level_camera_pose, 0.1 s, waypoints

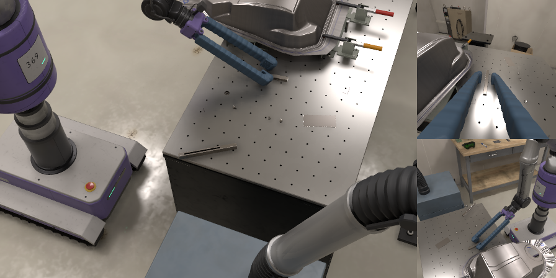R 112 1393 1230, 80 55 -22, -27 0 -96, 39. Camera 1422, -4 82 57, 100 5 0
R528848557580555478473500404039

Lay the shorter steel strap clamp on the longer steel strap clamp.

R528848557580555477473500404000
